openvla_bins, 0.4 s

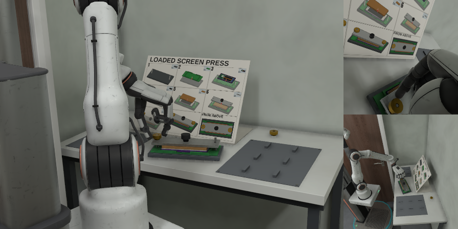R -48 58 1451, 9 95 29, 95 -17 26, 18, tips 19 39 177, 24 91 178, 10 63 98, -14 59 89, -30 58 79. Base. Camera 519, -3 -96 -27

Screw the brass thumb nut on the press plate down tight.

128 128 128 128 128 128 0 120 138 128 136 119 127 128 128 128 128 128 128 128 128 128 128 128 128
